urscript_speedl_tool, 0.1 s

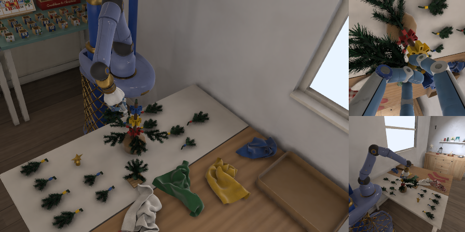R -115 965 1015, 36 93 8, 91 -37 19, 13, tips 0 20 122, 10 6 148, -10 6 147. Base. Camera 1211, 9 68 72, 99 -13 0

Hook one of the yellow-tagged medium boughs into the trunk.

speedl(in_tool([0.007, -0.004, 0.053, 0.31, -0.12, -0.14]), a=5)
rq_move(255)
set_thumb([0.000, 0.000, 0.000])
set_index([0.000, 0.000, 0.000])
set_middle([0.000, 0.000, 0.000])
set_base([0.000, 0.000, 0.00])
